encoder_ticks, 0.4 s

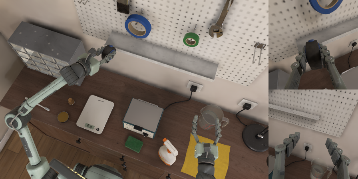R joints 29 135 -13 108 -13 15 -33, 550 -408 439, 97 21 -9, 21 -98 -1, 78. L joints 143 27 -96 68 -84 68 32, 672 96 526, 87 -23 -44, -25 -97 0, 31. Torso joints 281. Camera 142 -235 1442, 39 15 -91, 36 -93 0
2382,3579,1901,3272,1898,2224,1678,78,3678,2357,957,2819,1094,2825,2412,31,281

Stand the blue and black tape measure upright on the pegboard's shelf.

2383,3579,1901,3272,1898,2224,1678,78,3633,2278,968,2652,1100,2809,2316,16,281
